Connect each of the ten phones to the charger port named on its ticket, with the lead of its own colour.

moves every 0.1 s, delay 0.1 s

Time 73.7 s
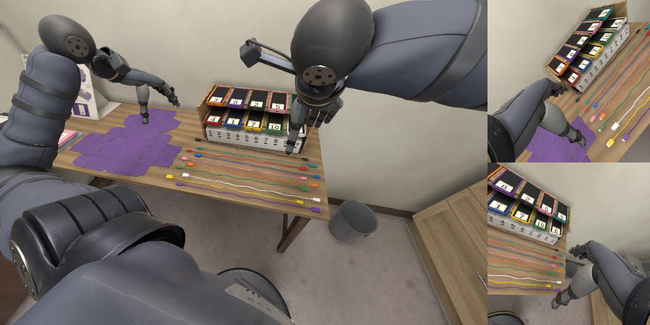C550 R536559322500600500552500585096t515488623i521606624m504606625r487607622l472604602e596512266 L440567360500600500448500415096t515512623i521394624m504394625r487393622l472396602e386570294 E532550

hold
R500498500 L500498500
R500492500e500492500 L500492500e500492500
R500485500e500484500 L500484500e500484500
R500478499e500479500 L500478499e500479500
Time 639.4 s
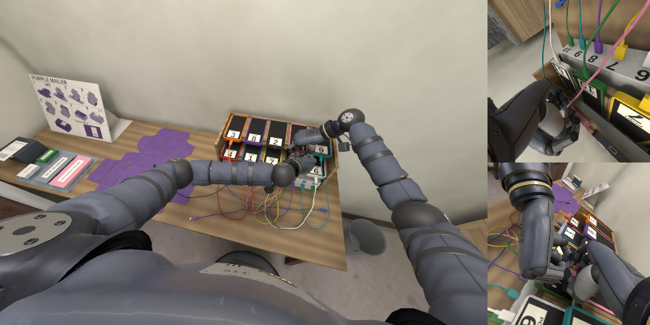C555 R558630351493600496403494523001t515535607i518557609m507545563r490543556l478542551e605594276 L559628351510527596412458521000t518459604i520450606m507455563r490457556l478458551e455602312 E514555

hold
hold
hold
hold
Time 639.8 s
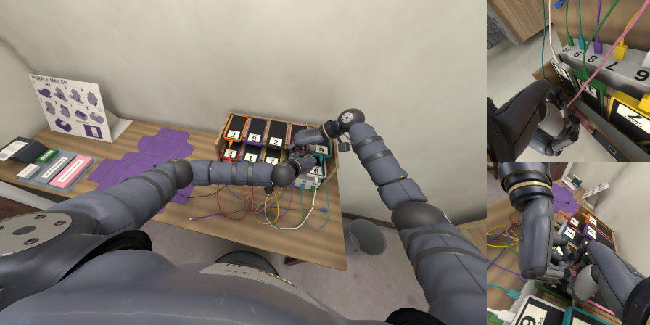C555 R558630351493600496403494524001t515535607i518557609m507545563r490543556l478542551e605594276 L559628351510527596412458521000t518459604i520450606m507455563r490457556l478458551e455602312 E514555

hold
L497501512
Rt504520487i505478483 L497501514
L497501516
L496501517i504518488
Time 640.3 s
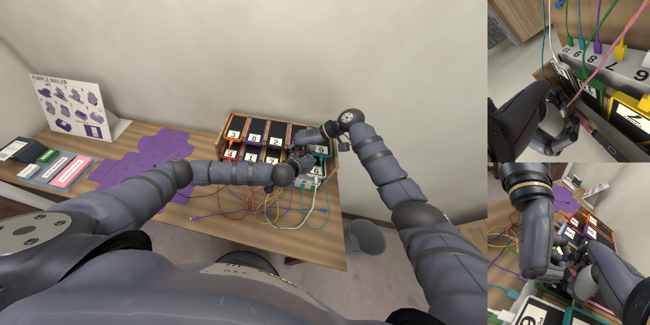C555 R558630351493600496403494524001t515535607i518557609m507545563r490543556l478542551e605594276 L559628351510527596412458521000t518459604i520450606m507455563r490457556l478458551e455602312 E514555

R501501501 L496501519t503482490
L496502520
hold
L495502520t502482490
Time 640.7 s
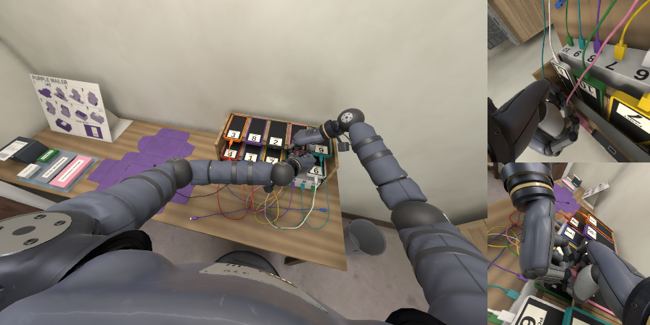C555 R558630351493600496403494524001t516535607i518558610m507545563r490543556l478542551e605594276 L559628352511527596412458522000t519459603i520450605m507455563r490457556l478458551e455602312 E514555

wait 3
R502501501
hold
L496502518t502483491i504517490
R501501501 L496501513t500493498i501507497m500500502r500502502l500501501
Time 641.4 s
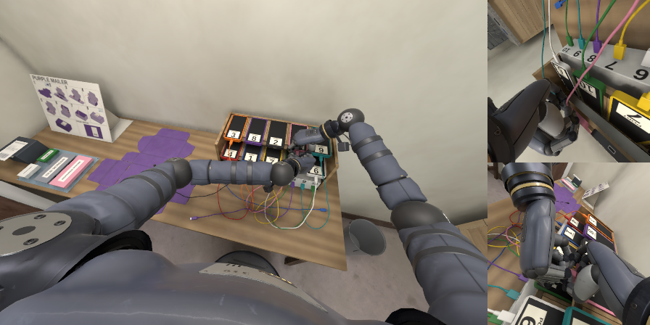C555 R558630351493600496403494524001t516536607i518558610m507545563r490543556l478542551e605594276 L559628352511527596412458522000t519459603i520449605m507455563r490457556l478458551e454602313 E514555

L496501507t497511503i498487502m500501507r500502503l501502506
R500500500 L497501500t497523504i497474503m500502508r500502506
L498500495t496526503i495474502m500501508
L499499494t497522502i496482500m500500505
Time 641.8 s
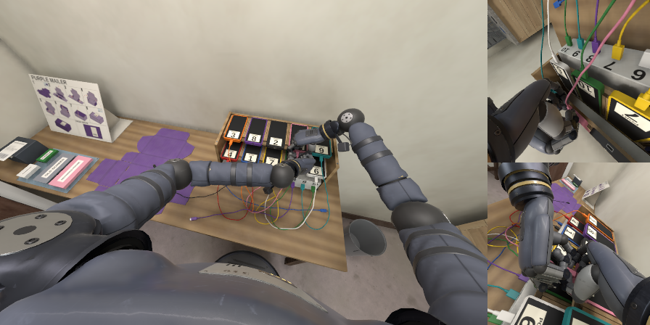C555 R558630350493600496403494523001t517535607i518557609m507545563r490543556l478542551e605594275 L558628350509527596412458520013t516472606i518431608m507457570r490459561l479460556e454602311 E514555

Lt498514499i499495500r500500502l500500502
L500500498t501502499i500501500r500500502
R499500500 Lt501497499l500500502
Lr500500502
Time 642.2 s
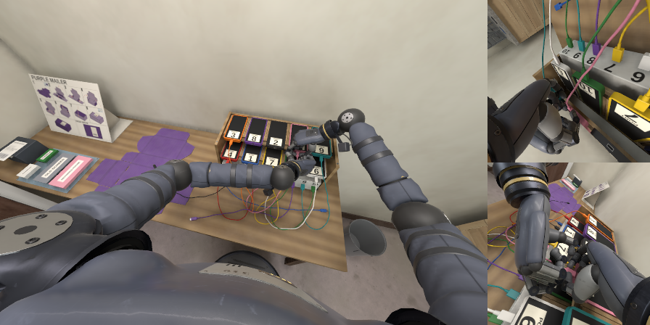C555 R558630350493600496403494523001t517535607i518557609m507545563r490543556l478542551e605594275 L557628349509526596412458520032t515486608i516422607m507457574r490459563l478460558e454603310 E514555

Ll500501501
Lt501499500r500500502
hold
L499499499
R500499499
hold
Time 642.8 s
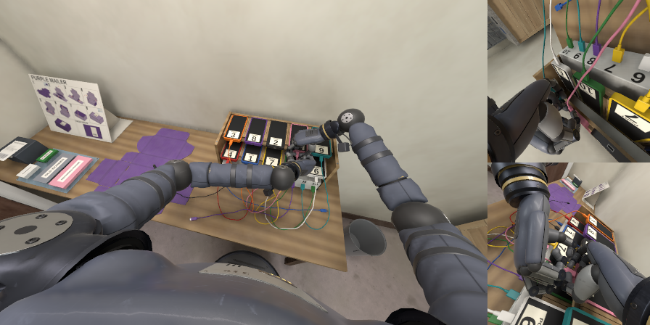C555 R558630350493600496403494523001t517535607i518557609m507545563r490543556l478542551e605594275 L557628348509526596412458520029t516483607i516422607m507457574r490459566l478461560e454603310 E514555

L500500499
hold
Rt504519488i505479484
Rt501510495i502489493
Rt500499500i501500500
Rt500498500i500502500
Rt500497500i500503500
Rt500496500i499504499
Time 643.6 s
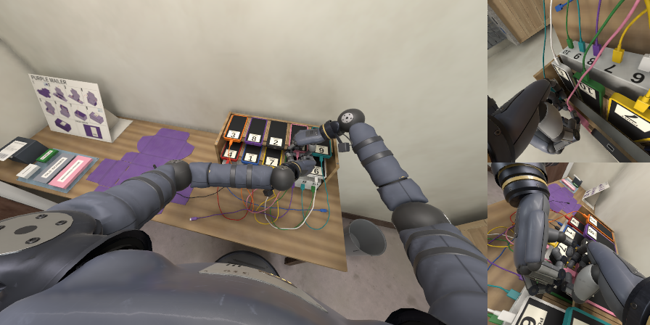C555 R558630350493600496403494523003t517534607i519558610m507545563r490543556l478542551e605594275 L557628348509526596412458520029t516483607i516422607m507457574r490459566l478461560e454603310 E514555

Rt500493500i499509499m500499503r500499502l501499502
Rt500495500i499507499m500499506r500497504l501498503
Rm500500506r500497504l501497504
Rm500500506r500499505l500499505
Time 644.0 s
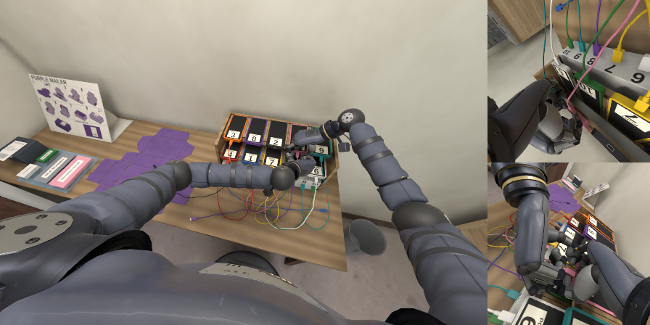C555 R558630350493600496403494523013t517527607i517566609m507544566r490541558l478540553e605594275 L557628348509526596412458520029t516483607i516422607m507457574r490459566l478461560e454603310 E514555

Rt501501499i500500499m500499505r500500504
Rr500501503l500501503 L499499498
Rr500500502l501500502 L498498495
Rm500500501r500500502 L497498491
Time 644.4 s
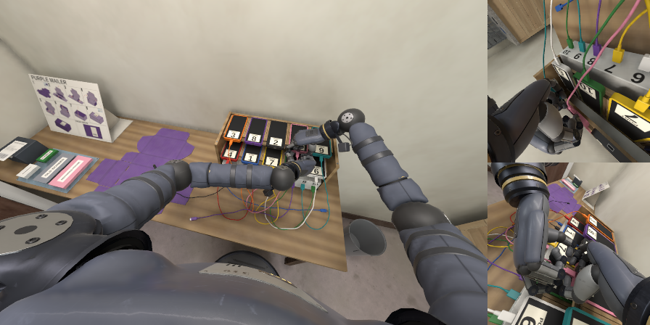C555 R558630350493600496403494523013t517527606i517567608m507543573r490540564l478539558e605594275 L557628348509526596412458520029t516483607i516422607m507457574r490459566l478461560e454603310 E514555

L496497487
R499498500r500500501 L495497486
R499495499 L495497488
R500491499 L496498492
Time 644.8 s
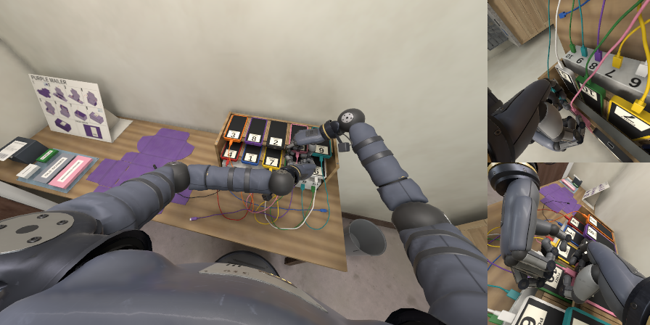C555 R558630350493600496403494523012t518528606i517567607m507543574r490540566l479539559e605594275 L556627343509526596412458520029t516483607i516422607m507457574r490459566l478461560e453604309 E514555

R501490498
R503487497
R508482494
R511481494
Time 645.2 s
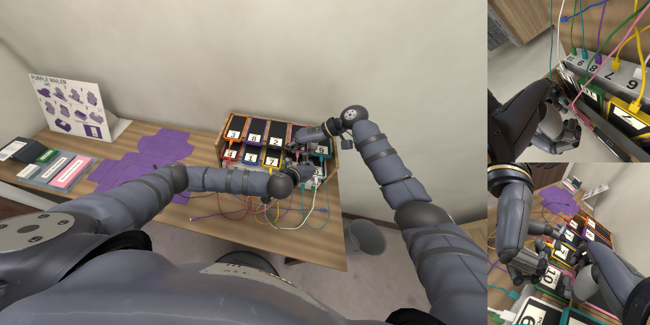C555 R558627349493600496403494523012t518528606i517567607m507543574r490540566l479539559e607593275 L555626341509526596412458520029t516483607i516422607m507457574r490459566l478461560e452605309 E514555

R510484494
R506489496
hold
hold
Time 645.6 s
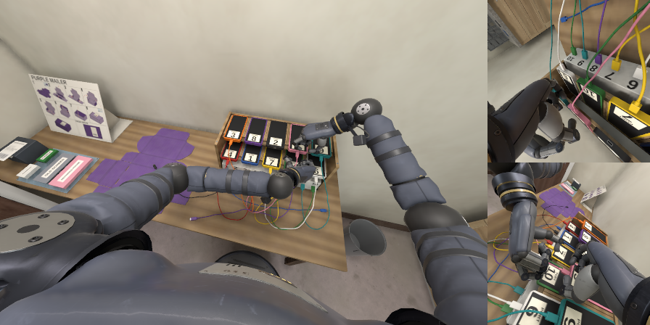C555 R562619347493600496403494523012t518528606i517567607m507543574r490540566l479539559e610591273 L555626341509526596412458520029t516483607i516422607m507457574r490459566l478461560e452605309 E514555

hold
hold
R506498496500503500500 L494496495t501494499i501505500e495497503
R513495490500508500500t500504499i501496499m500500499r500500499l500500499 L486492489t501487499i501512500
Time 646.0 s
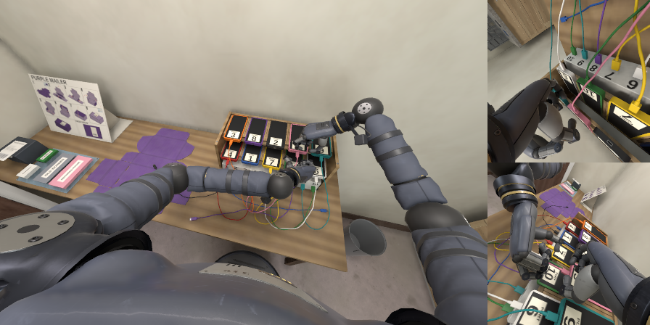C555 R562619347493600496403494523012t518528606i517567607m507543574r490540566l479539559e610591273 L555626341509526596412458520029t516483607i516422607m507457574r490459566l478461560e452605309 E514555

R522492483500513500500t500501500i500498500m499500500r500500501l500500501 L476488484i501512500
R528490478500516500500t500506498i501495498m500500499r500500499l500500499 L467488483i501510500
R531492475501518500500t500499501i500500501m500500501r500500501l500500501 L457491487
R530496474501519500500t500503499i500495499m500500499r500500499l500500499 L450496493t500498500
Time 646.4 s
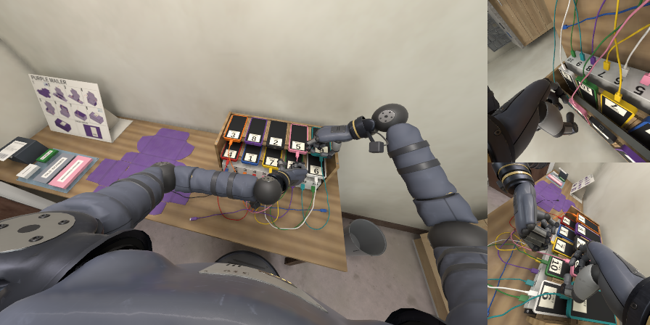C555 R572615340492600498410494542006t518532605i518563606m506543573r490540565l479539559e618591263 L543621335510527596412458521009t517471606i518436608m507457574r490459566l478461560e444604309 E514555

R529502474501520499500t500497501i500502501m500500501r500500501l500500501 L447498496t500504500i501503499
R528505474501520499500t500498501i500502501 L447499497t501496497i502509496m500500498r500500498l501499498
R527507473501519499500 L447499497t500499500i500501500m499500500r500501500l501500500
R527508474501519499500 L447500497t501492498i501505498m500500499r500500499l500500499e444477484
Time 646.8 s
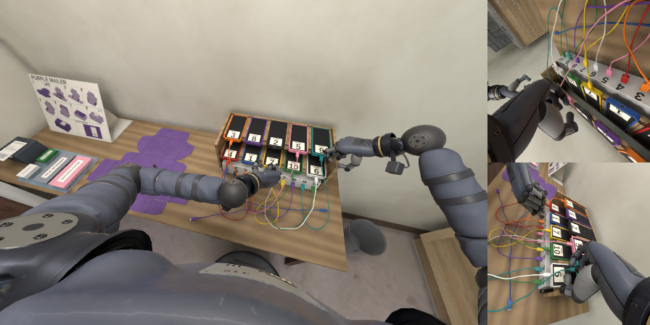C555 R585616329493600502426494567009t518530606i518564608m506543574r490540566l478539560e628591243 L521621332510527596412458521004t518469605i519443605m507457573r490459565l479461559e422601305 E514555

R526510475501519499500 L447499498t500500501i499495502m500500501r500500501l500500501
R523512476501519499500 L448499498t500501501
R520516478501519499500 L451500497
R518520480501519499500 L456500498
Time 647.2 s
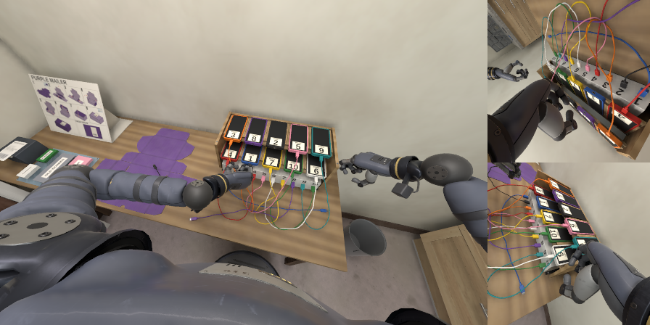C555 R594620320495600505444493583010t518529606i518565608m506543574r490540566l478539560e635585224 L501620331510527596412458521004t518467605i518440607m506457574r490460566l479461559e398590296 E514555

R515524483500519499500 L466500498
R512527485500520499500 L477500499
R509531487500520500500e493509480 L489500500
R507535488500519500500
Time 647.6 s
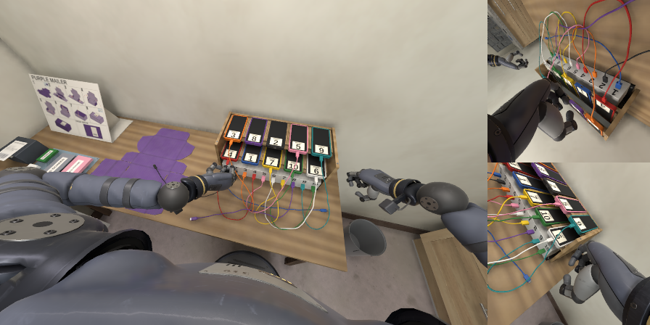C555 R601630312498600507470493595010t518529606i518565608m506543574r490540566l478539560e636579211 L487620330510526596412458520006t518468606i518438607m506457574r490460566l479461560e385578287 E514555

R506538489500519500500
R505538490500519499500
R502540493500516499500 L499500500
R499540496500511499500
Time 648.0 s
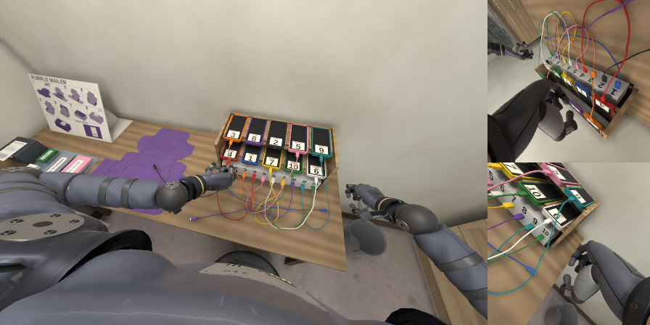C555 R604647307500600507500493600010t518529606i518565608m506543574r490540566l478539560e629590204 L486620330509526596412458520006t518468606i518438607m506457574r490460566l479461560e384577286 E514555

R497538498
R496535500500502500500
R497529501
R497522501
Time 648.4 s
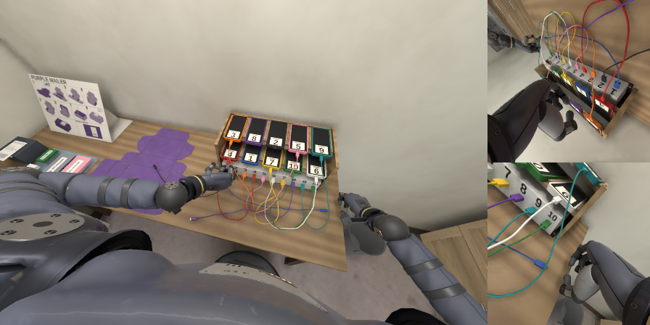C555 R603661306500600507508493599010t518529606i518565608m506543574r490540566l478539560e620601202 L485620330509526596412458520006t518468606i518438607m506457574r490460566l479461560e384577286 E514555

R498512500
hold
hold
hold
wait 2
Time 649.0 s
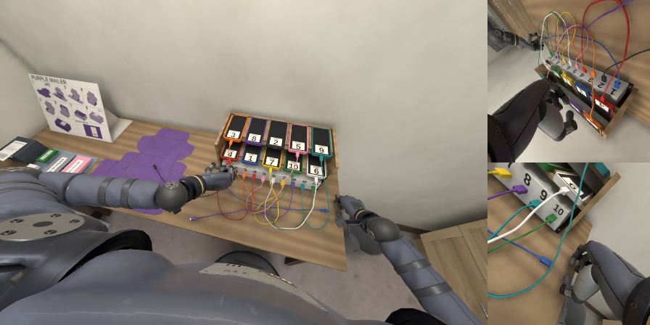C555 R602667306500600507508493599010t518529606i518565608m506543574r490540566l478539560e617605202 L485620330509526596412458520006t518468606i518438607m506457574r490460566l479461560e384577286 E514555

R501500501
hold
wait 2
R496504500
R492508500
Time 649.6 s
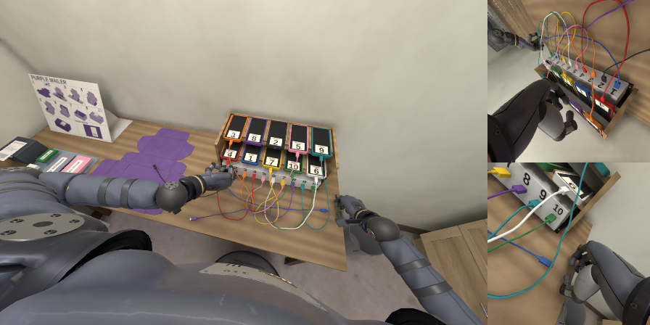C555 R602668307501600507508493599010t518529606i518565608m506543574r490540566l478539560e617605202 L485620330509526596412458520006t518468606i518438607m506457574r490460566l479461560e384577286 E514555

R489510500499500500500
R488508501
R487504501
R487502501
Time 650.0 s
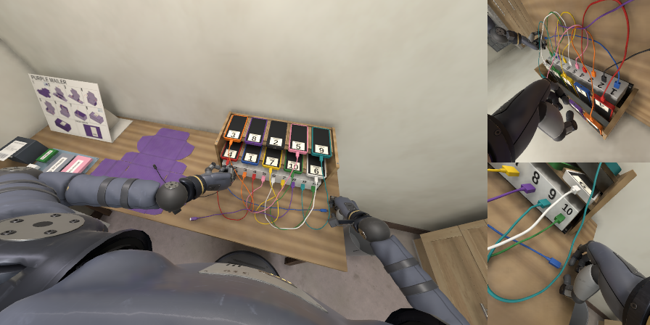C555 R597671307500600506508494599010t518529606i518565608m506543574r490540566l478539560e614608203 L485620330509526596412458520006t518468606i518438607m506457574r490460566l479461560e384577286 E514555

R487501501
R487501501
R488501501
R489501501
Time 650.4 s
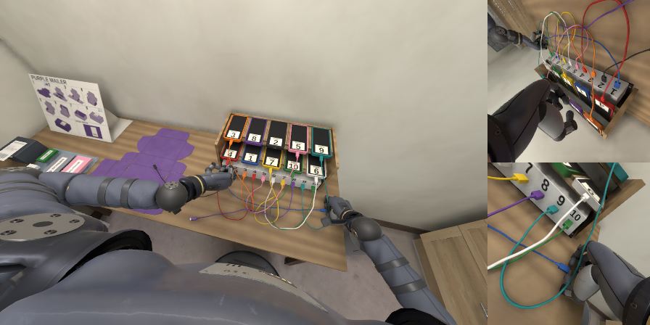C555 R593671307501600506508494599009t517530606i518565608m506543574r490540566l478539560e611611203 L485620330509526596412458520006t518468606i518438607m506457574r490460566l479461560e384577286 E514555

R491501501t500499501
R493502500
R496502500
hold
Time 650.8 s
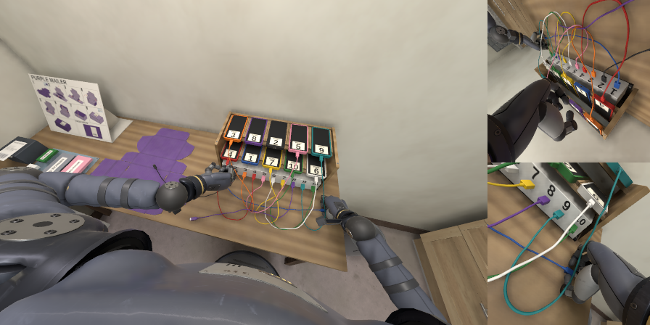C555 R589671308501600507508493599009t516530606i518565608m506543574r490540566l478539560e608613204 L485620330509526596412458520006t518468606i518438607m506457574r490460566l479461560e384577286 E514555

Rt502498501
hold
Rt501503501i500496500
Rt501504501i500495500
Ri501495500
R500502500i501495500
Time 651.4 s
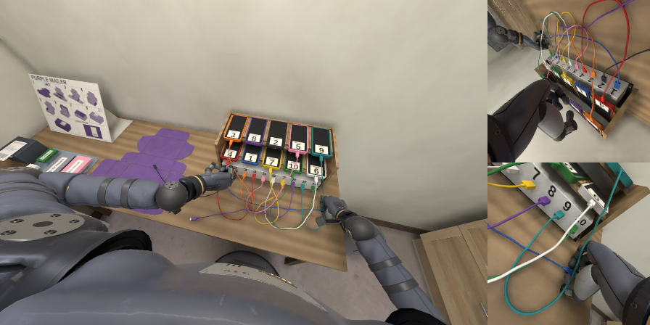C555 R589671308500600506508494599006t517531606i518562608m506543574r490540566l478539560e608613204 L485620330509526596412458520006t518468606i518438607m506457574r490460566l479461560e384577286 E514555

Rt500502500i500495500
Ri500495500
Rt500501500i500497499m500500499r500500499l501500499
Rt501504498i501495497m500500497r500500497l501500497
Rm500500497
